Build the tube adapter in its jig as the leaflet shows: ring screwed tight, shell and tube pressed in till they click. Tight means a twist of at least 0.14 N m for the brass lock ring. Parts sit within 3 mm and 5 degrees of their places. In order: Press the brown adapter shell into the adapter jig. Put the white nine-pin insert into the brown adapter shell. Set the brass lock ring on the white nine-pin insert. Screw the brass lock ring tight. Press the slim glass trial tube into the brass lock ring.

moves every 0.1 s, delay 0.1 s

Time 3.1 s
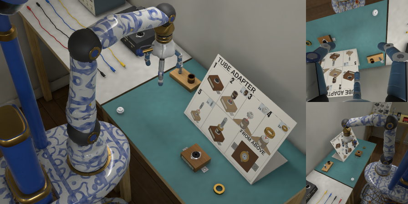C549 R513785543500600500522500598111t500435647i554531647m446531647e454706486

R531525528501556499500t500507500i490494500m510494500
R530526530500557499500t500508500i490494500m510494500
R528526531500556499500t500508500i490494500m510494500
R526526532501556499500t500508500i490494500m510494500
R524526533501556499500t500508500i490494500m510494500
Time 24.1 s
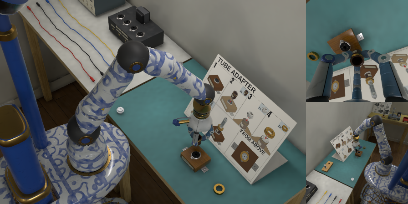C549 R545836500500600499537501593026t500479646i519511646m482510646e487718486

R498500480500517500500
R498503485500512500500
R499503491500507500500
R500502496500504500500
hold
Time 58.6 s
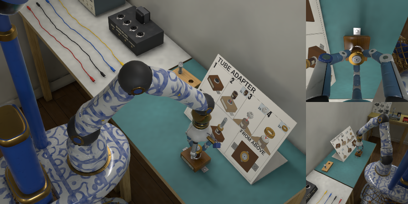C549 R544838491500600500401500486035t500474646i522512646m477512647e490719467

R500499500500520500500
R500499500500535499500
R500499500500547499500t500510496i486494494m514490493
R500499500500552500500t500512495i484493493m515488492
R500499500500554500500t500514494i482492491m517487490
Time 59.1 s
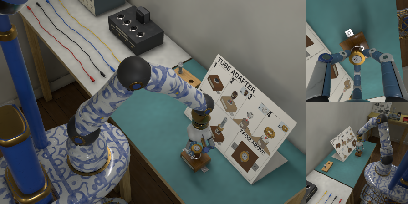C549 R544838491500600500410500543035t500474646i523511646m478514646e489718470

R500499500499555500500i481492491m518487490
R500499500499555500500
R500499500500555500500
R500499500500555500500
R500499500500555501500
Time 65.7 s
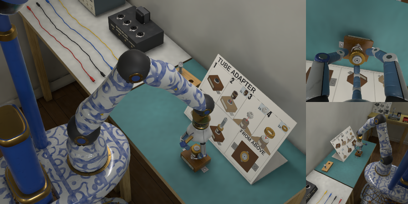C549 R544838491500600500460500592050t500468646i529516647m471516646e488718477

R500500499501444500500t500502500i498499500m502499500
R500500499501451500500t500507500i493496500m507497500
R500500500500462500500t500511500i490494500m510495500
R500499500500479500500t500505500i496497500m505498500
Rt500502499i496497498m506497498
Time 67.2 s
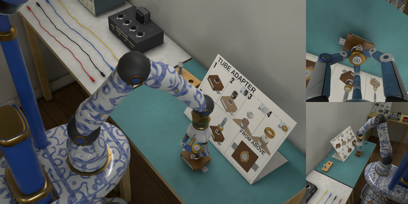C549 R544838491500600500458500591035t500475645i522512645m477513646e489718475

R500499501500553500500
R500499500500554500500
R500499500500553500500i482493492m517490492
R500499500500553500500
R500499500500554501500
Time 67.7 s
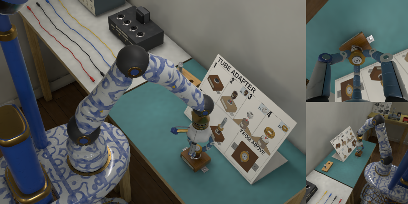C549 R544839491500600500563499578035t500475645i522512645m477513645e487717483

R500499500500553501500
R500499500499554500500
R500499501499554500500
R500499500500554501500
R500499500500554501500
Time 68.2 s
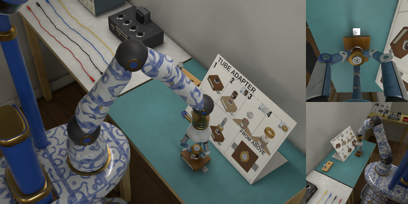C549 R544839491500600500600500498035t500475645i522512645m477512645e487717488

R500499500499553500500
R499499500499553500500
R499499500500554501500
R499500501500553501500
R499500501499553500500
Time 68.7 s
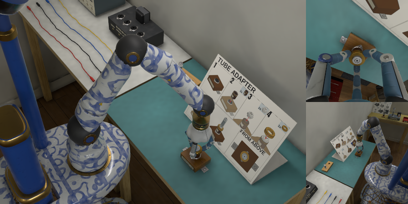C549 R544839491500600500551500414035t500475645i522512645m477513645e486719495

R499500501499554500500
R499500501500552501500
R499500501500544501500
R499500501500535501500
R499500501500528500500
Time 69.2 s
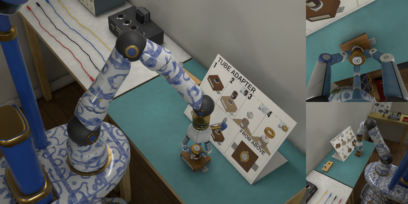C549 R545839491500600500463500407035t500476645i522512645m477513645e486720502

R499500501500523500500
R499500501500521501500
R499500501500520501500
R499500501500520501500
R499500501500520501500
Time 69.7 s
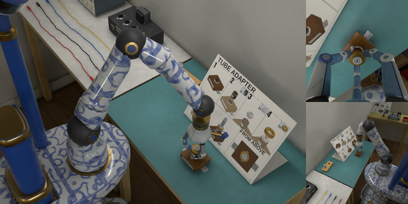C549 R545839490500600500427500432035t500476645i523512645m478513645e485722506

R499500502500520500500i481494492
R499500502500521500500
R499500501500521501500
R499500501500520501500i479495492m515487492
R499500501500520501500
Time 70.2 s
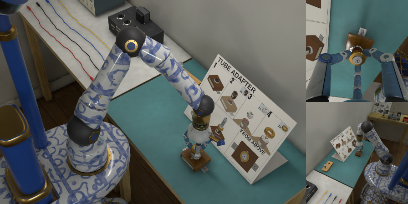C549 R545839490500600500407500464035t500476645i524511645m479515645e485724510

R499500501500520501500i478497491
R499500501500515500500m513486492e499504509
R499500501500510500500
R500500500500499500500i477499492m513485492
hold
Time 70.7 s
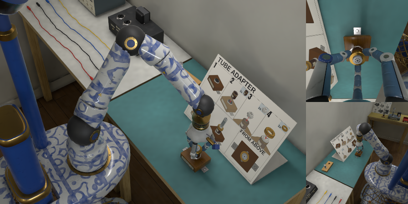C549 R545838490500600500401500489035t500476645i525510645m480515645e485725514

Ri476500491m513484492
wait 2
Rt500510496i479499493m513489493
Rt500504499i492499498m505494498
Rt500499500i501500500m500501500
Rt500499500i501501500m499500500
Rt500498500i501502500m498500500
Rt500498500m498500500
Rt500496500i503503500m496502500
Rt500495500i503504500m495502500
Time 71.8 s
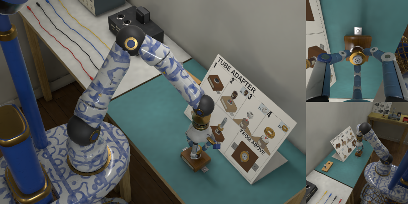C549 R545838491500600500401500486040t500473645i527512646m477515646e485725514

Rt500495501m495502501
Rt500496501i501503501
hold
Rm499500500
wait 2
R500494500t500504500i495498500m504497500
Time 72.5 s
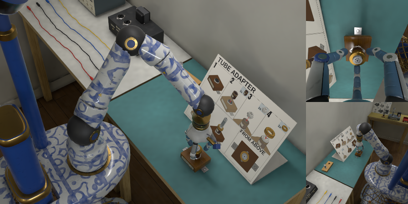C549 R545839490500600500401500486052t500466646i530517647m471517647e485725514

R500486500t500505500
R499481501t500501500i497499499m502499499
R497479504500499500500t500507498i491494497m509495497
R493478515500497500500t500502499i496497499m503498499
R488479529500494501500t500507498i492495497m508495497
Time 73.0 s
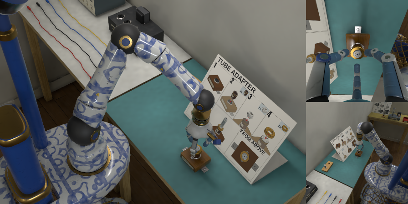C549 R544831491501600500401501485041t500471646i524514646m476514646e480722513

R484479542500490501500t500498501i504502501m497502501
R482480550500487501500m496503502
R482482556500484500500
R483485560500481500500
R486487563500477501500
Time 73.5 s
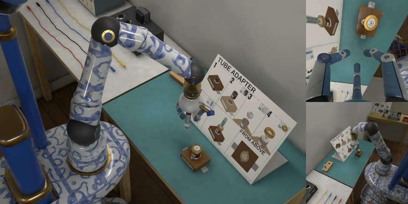C549 R536820514501600500406501466040t500472646i524514646m476514646e465716514

R488490564500474501500
R491494565501472501500
R493496564501472500500
R496499565501472500500
R498501565501472500500
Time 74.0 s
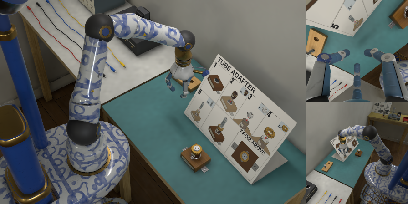C549 R530815550500600499433500426041t500471646i525514646m475515647e461720522

R501505565502473501500
R504508565502475501500
R507511563502479500500
R509514560502483500500
R510516551502486500500
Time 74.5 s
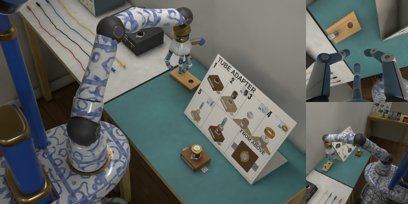C549 R530818585500600499474499403041t500471646i525514646m475515647e468735537

R510517540502489500500
R508515527502493500500
R506513515502496500500
R504508506501498500500
hold
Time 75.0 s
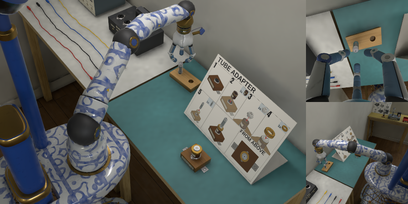C549 R534827605499600500493500400041t500471646i525514646m475515647e479756546

hold
hold
hold
hold
R501499500
hold
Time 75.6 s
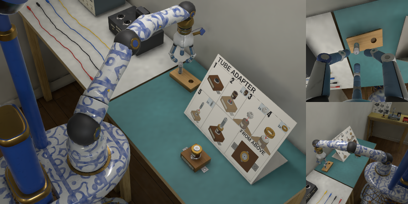C549 R534827605500600500493500400041t500471646i525514646m475515647e479755546

hold
hold
R500505500
R499512501
R499518501
R499522500500499499500
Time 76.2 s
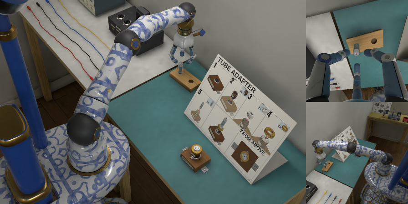C549 R534829605500600500493500400041t500471646i525514646m475515647e479756546

R499525500
R499524501t500502500i498499500m502498500
R500519501m503498499
R500515500t500507498i490495497m510494496
R500510500t500501500i499500500m501499500
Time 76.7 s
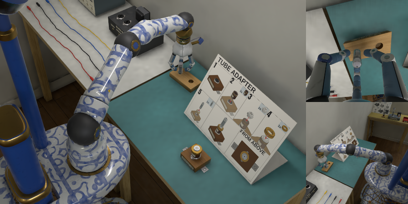C549 R534842606500600500494500400037t500473646i523513646m478513646e479761548

R500506500t500506499i493496498m507496498
R500503500t500498501i503502502m496502502
hold
hold
Rt500505501i496498501m504498501
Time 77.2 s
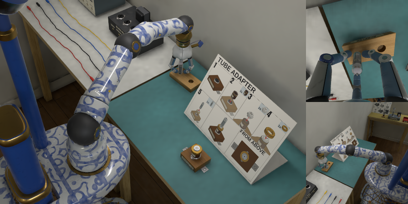C549 R534845606500600500494500400032t500475646i520512646m480512646e479762549

Rt500511500i490494500m510495500
Rt500512500i489493500m511494500
Rt500503499i496497498m504498498
Rt500506496i490494494m509494494
Rt500513493i482490488m517490489
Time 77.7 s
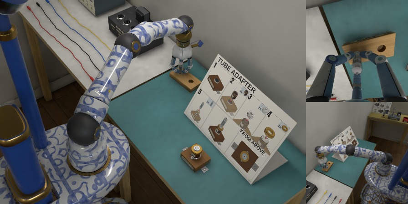C549 R534845606500600500494500400018t500484647i515508648m485509647e479762548

Rt500516491i479489486m520489487
Ri480489487m520489488
Rt500515492
hold
hold
R500495499
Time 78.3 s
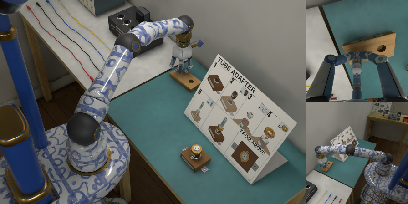C549 R534845606500600500494500400015t500485645i513508646m486508645e479762549

R499489498
R498486494500497500500
R497484487500492500500
R494484476500485500500
R492485465500477500500
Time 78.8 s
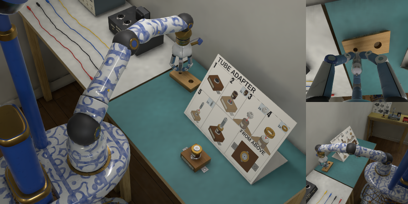C549 R533839603501600500500500400015t500485645i513508646m486508645e477756547

R492485454500467500500
R492485446500459500500
R494485440500451500500
R496486438499446500500
R498486438499443501500
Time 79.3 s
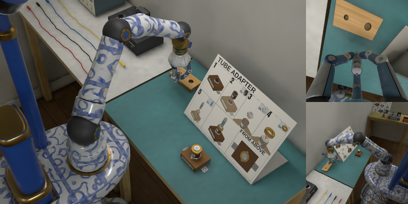C549 R530831577501600501561500421015t500485645i513508646m486508645e472731531

R501487437499443501500
R504488438499443500500
R505488438500443500500
R507488438500443500500
R510489438499443500500
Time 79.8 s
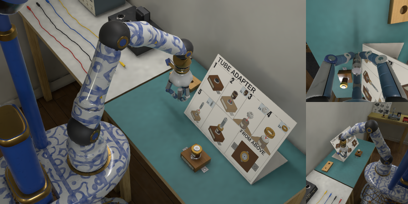C549 R530825544501600501599499516015t500485645i513508646m486508645e473716507

R513490438499444500500
R515491438499444500500
R517493440499448500500
R518494443499453500500
R518496451499462500500
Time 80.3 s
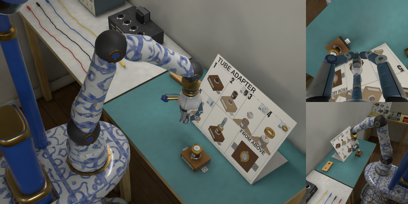C549 R537820510501600501537499593015t500485645i513508646m486508645e472711489

R515499460499471500500
R512503472499480500500
R508505483500488500500
R504504493500494500500
R501501498
